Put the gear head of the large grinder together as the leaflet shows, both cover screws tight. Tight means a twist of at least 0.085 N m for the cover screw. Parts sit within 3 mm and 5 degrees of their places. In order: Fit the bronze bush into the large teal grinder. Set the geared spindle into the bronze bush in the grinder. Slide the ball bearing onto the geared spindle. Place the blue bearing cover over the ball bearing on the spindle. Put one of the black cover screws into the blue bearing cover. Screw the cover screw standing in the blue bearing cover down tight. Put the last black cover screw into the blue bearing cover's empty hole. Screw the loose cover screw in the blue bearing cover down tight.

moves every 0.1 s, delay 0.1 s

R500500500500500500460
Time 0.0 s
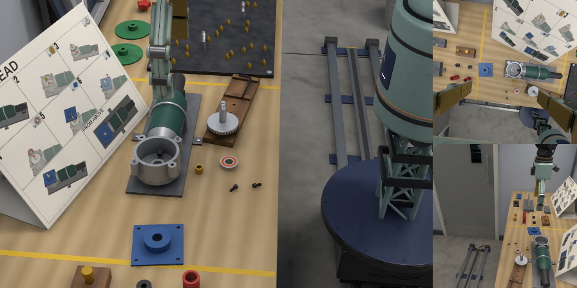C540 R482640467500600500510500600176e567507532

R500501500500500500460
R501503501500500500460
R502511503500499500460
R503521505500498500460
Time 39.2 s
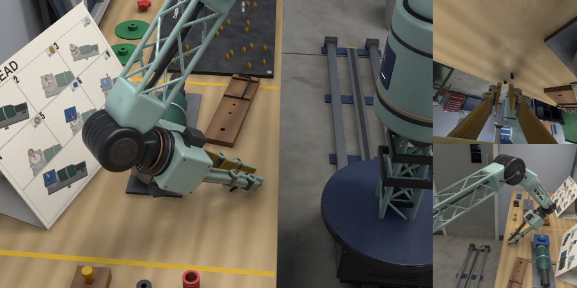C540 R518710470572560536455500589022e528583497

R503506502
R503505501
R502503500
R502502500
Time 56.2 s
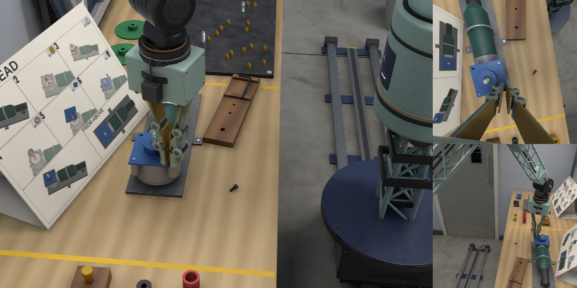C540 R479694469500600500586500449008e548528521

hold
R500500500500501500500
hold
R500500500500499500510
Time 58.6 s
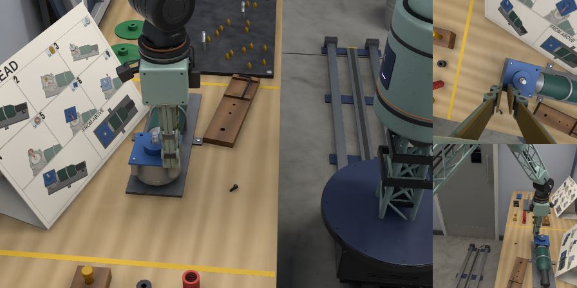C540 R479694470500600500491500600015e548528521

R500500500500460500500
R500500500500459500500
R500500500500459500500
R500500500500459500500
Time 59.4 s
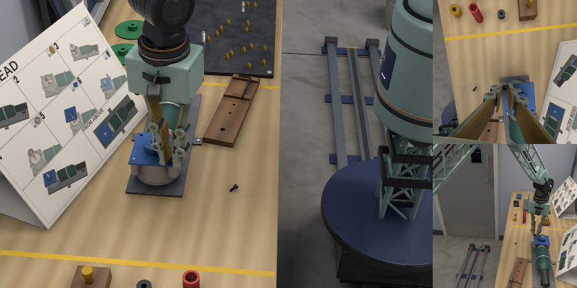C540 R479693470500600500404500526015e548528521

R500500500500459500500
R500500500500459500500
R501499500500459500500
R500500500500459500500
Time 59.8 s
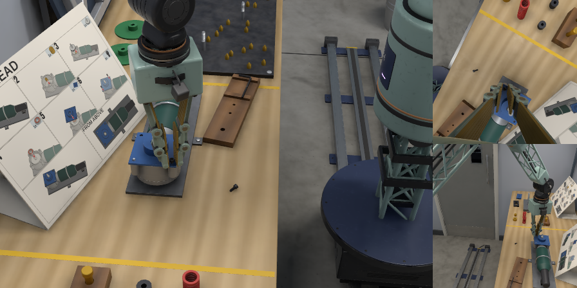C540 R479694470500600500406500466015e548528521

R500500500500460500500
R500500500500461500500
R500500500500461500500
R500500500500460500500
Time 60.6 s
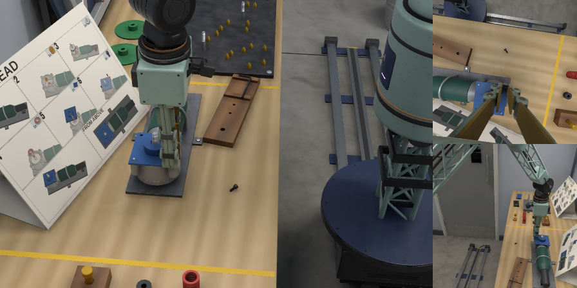C540 R479694470500600500499500400015e548528521

R500500500500474500485
R500500500500506500500
R500500500500531500500
R500500500500540500500
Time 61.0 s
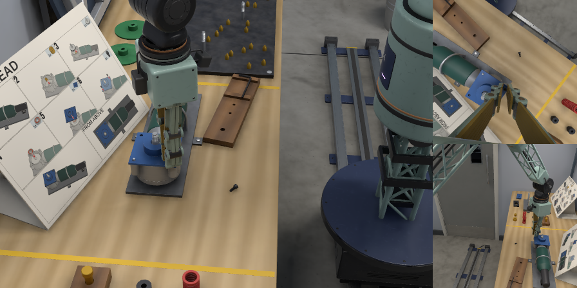C540 R479694469500600500529500404009e548528521

R500500500500542500500
R500500500500541500500
R500500500500541500500
R500500500500540500500
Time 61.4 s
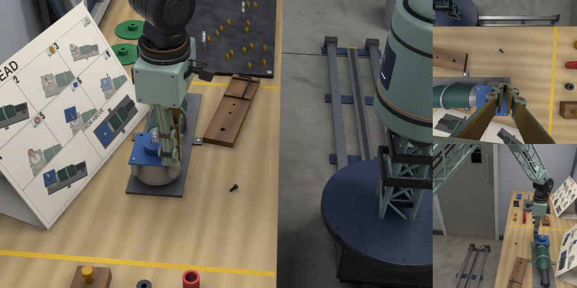C540 R479694469500600500469500405008e548528521

R500500500500540500500
R500500500500540500500
R500500500500540500500
R500500500500540500500
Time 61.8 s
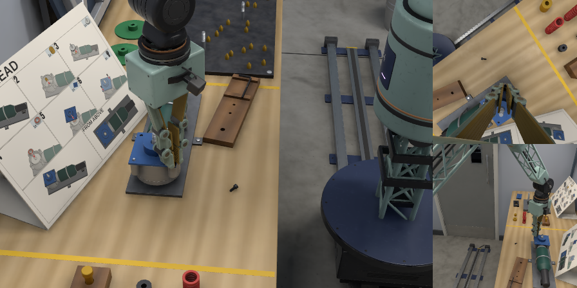C540 R479694469500600500420500440008e548528521

R499500500500540500500
R499500500500540501500
R500500500500541501500
R500500500500541501500
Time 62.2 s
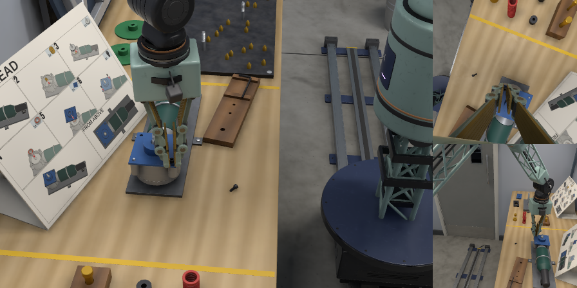C540 R479694469500600500400500495008e548529520

R499500500499540500500
R499500500499540500500
R499500500500540500500
R499500500500540500500
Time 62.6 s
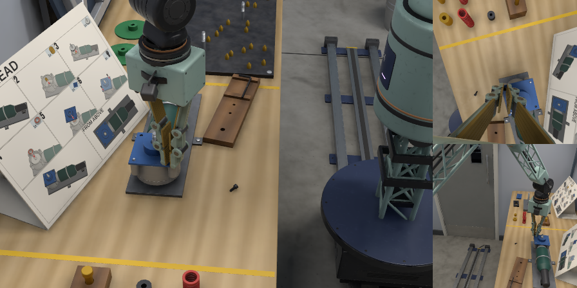C540 R479694470500600500416500554008e548528521

R499500500500540500500
R499500500500540500500
R499500500500540500500
R499500500500540501500
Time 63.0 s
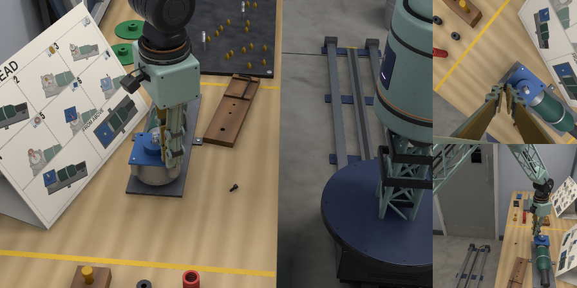C540 R479694469500600500461500592008e548529521

R499500500500540501500
R499499500500541500500
R499499500499541500500
R499499500500540500500
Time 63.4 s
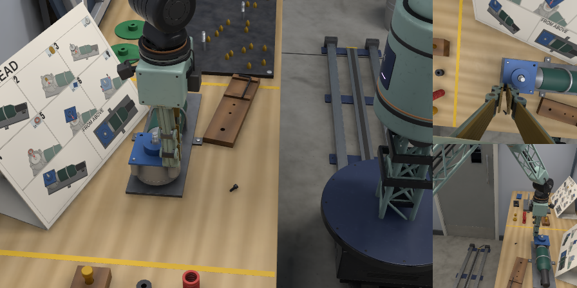C540 R479694469500600500521500598008e548529520

R499500500500540500500
R499500500500540500500
R499499501500540501500
R499499500500540501500
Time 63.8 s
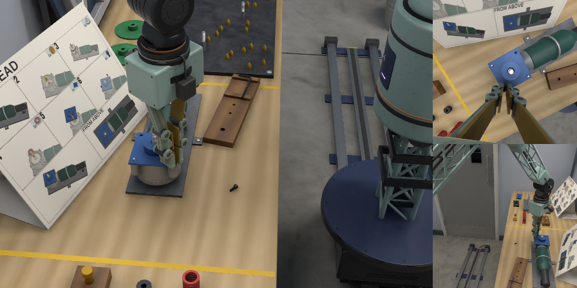C540 R479694469501600500573500569008e548529521

R499499500500541500500
R499499500500540500500
R499499501500540500500
R500499500500540501500
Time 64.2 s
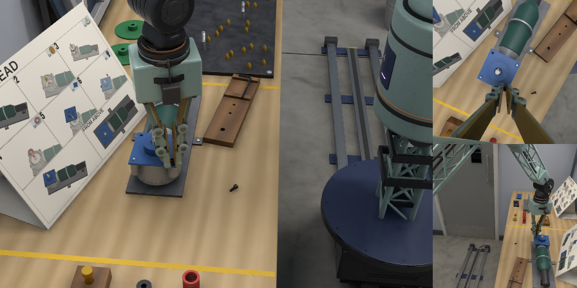C540 R479694469501600500599499515008e548529521

R499499500500540501500
R500499500500541500500
R499499501500540500500
R499499501500532500500
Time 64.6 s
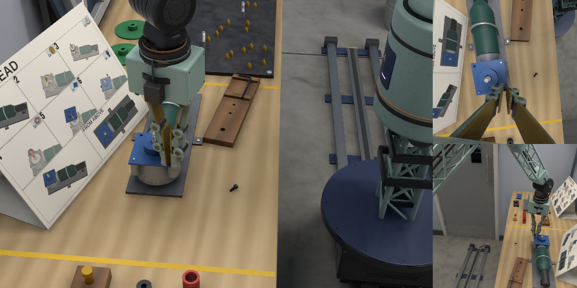C540 R479694469500600500590500456008e548528521

R499499500500517500500
hold
hold
R500499500500498501510
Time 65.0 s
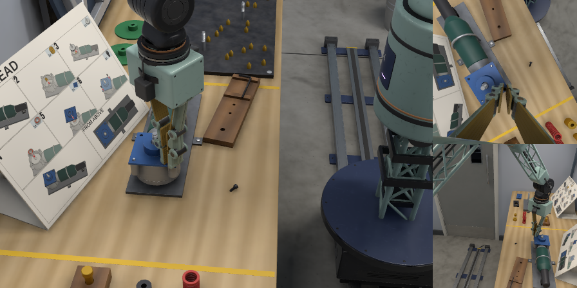C540 R479694469501600500572500431008e548529521

R500499500500494501507
R499499500500480500500
R500500501500467500500
R500501501500461500500
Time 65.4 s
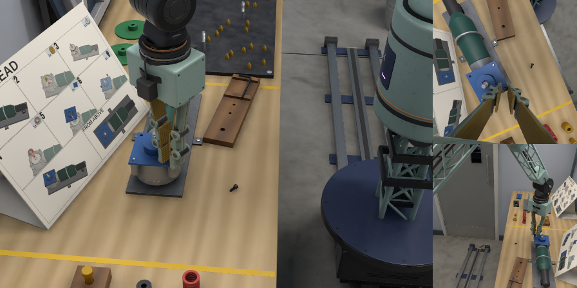C540 R479693469500600500581500441015e548528521

R501500500500459500500
R500500500500459500500
R500500500500460500500
R500500500500460500500
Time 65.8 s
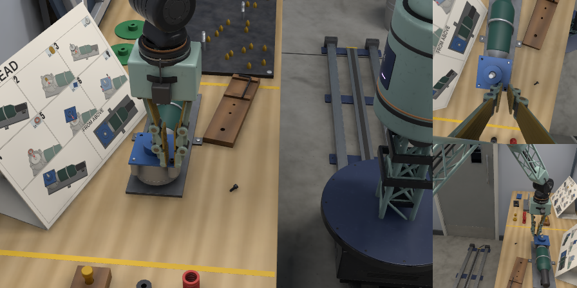C540 R479694470500600500600500497015e548528521

R500500500500460500500
R500500500500460500500
R500500500500460500500
R500501500501460500500
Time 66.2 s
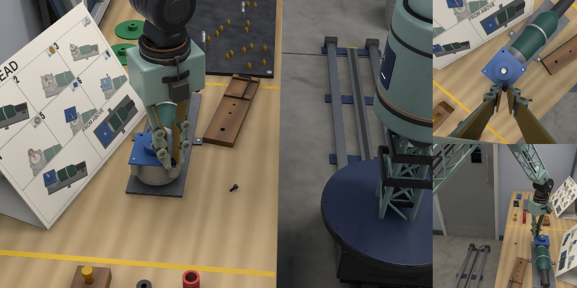C540 R479694470500600500584500554015e548528521

R500500500501460500500
R500500500500460500500
R500500500500460500500
R500500500500460500500
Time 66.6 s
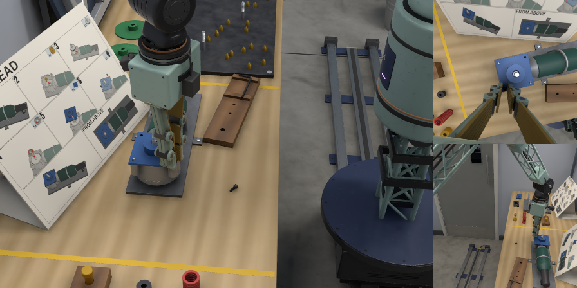C540 R479694470500600500538500592015e548528521

R500500500500460500500
R500500500500460500500
R500500500500460500500
R500500500500460500500
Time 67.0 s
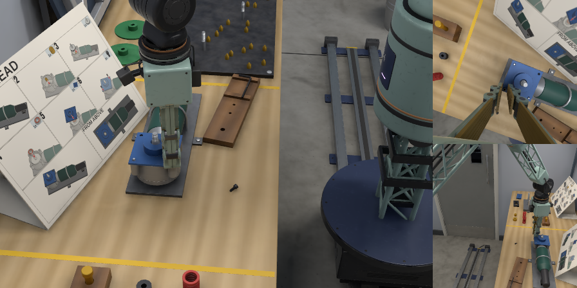C540 R479694470500600500479500598015e548528521

R500500500500460500500
R500500500500460500500
R500500500500460500500
R500500500500460500500
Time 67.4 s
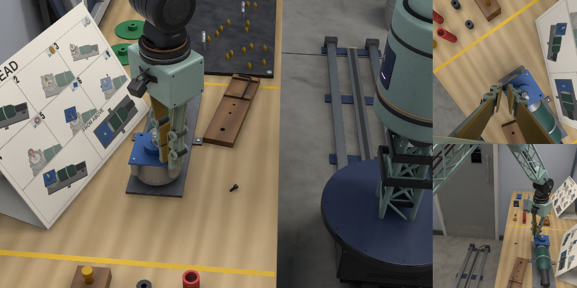C540 R479694470500600500427500568015e548528521

R500500500500460500500
R500500500500460500500
R500500500500460500500
R500500500500460500500
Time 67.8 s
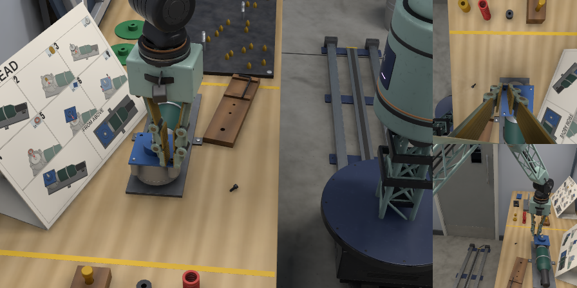C540 R479694470500600500401500515015e548528521

R500500500500460500500
R500500500500460500500
R500500500500460500500
R500500500500460500500
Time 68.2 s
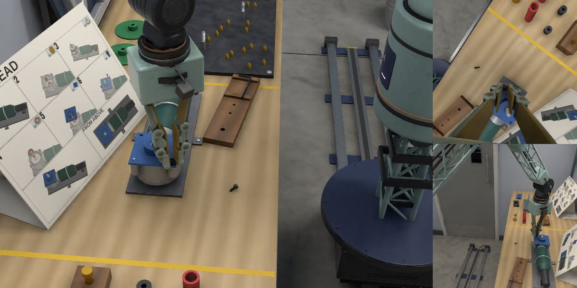C540 R479694470500600500410500456015e548528521

R500500500500460500500
R500500500500460500500
R500500500500460500500
R500500500500460500500
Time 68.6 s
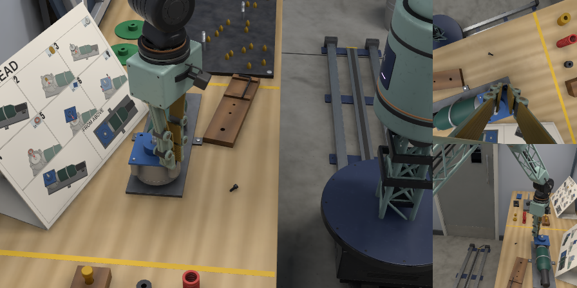C540 R479694470500600500451500413015e548528521

R500500500500460500500
R499500500500460500500
R500500500500460500500
R500500500500466500484
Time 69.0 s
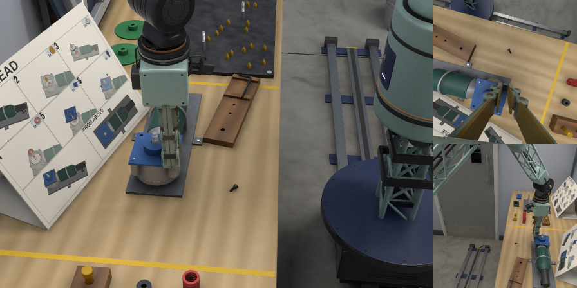C540 R479694470500600500510500400015e548529521

R500500500500493500500
R500500500500524500500
R500500500500539500500
R500500500500541500500
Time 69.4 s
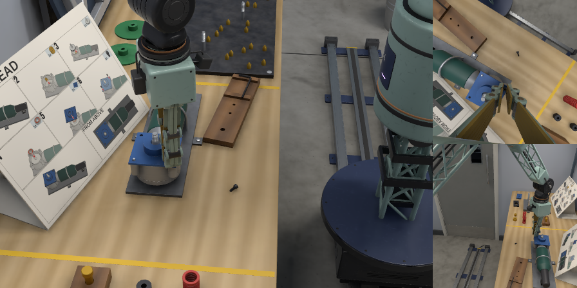C540 R479694469500600500514500401009e548529520

R500500500500541500500
R500500500500541501500
R500500500500540501500
R500500500500540500500
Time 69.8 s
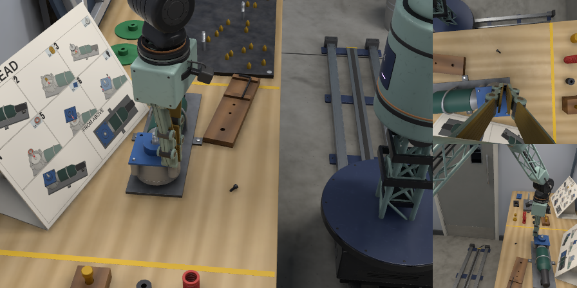C540 R479694469500600500461500408008e548528521

R499500500500540499500
R499499500500540500500
R500499500500541501500
R500499500500540501500
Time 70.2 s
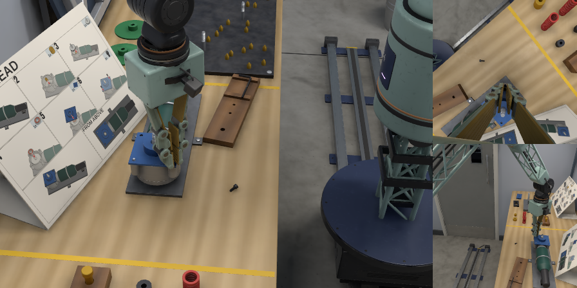C540 R479694469500600500416501446008e548529520

R500500500500540500500
R499500500500540500500
R499499500499541500500
R499499500499540500500
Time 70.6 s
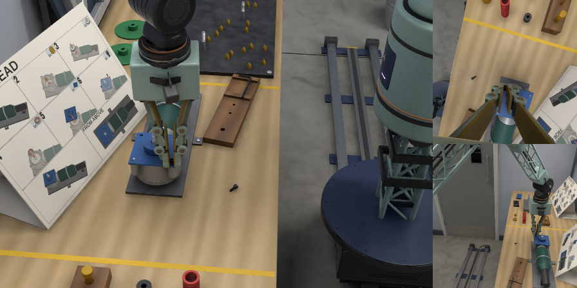C540 R479694469500600500400500504008e548529520

R499499500500540500500
R499499500501540500500
R499499500500541500500
R499499500499541501500
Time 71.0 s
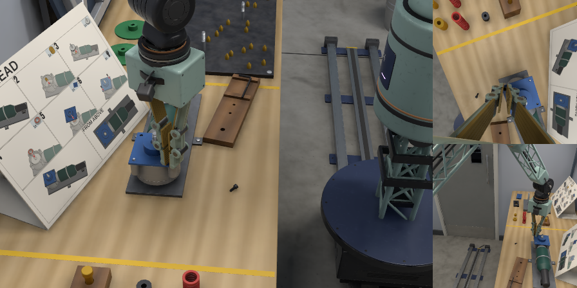C540 R479694469500600501420500560008e548529520

R499499500500540501500
R499499500500540500500
R499499500500540500500
R499499500500540500500
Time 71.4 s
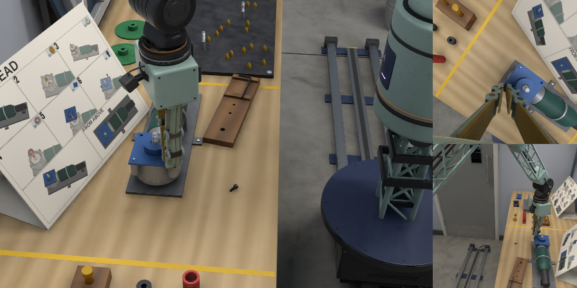C540 R479694469500600500469500595008e548528520

R499499500500540500500
R499499501500540501500
R499499500500541501500
R499499500500540500500
